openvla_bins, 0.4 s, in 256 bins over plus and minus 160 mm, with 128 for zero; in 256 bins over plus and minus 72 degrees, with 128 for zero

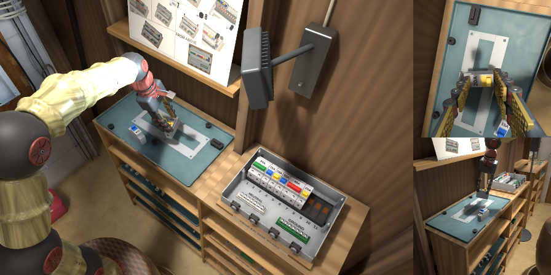R -134 -61 1046, 26 49 83, -34 85 -39, 43. Base. Camera 919, -1 -61 -79

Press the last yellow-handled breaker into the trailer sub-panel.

180 164 88 131 133 131 64 128 128 128
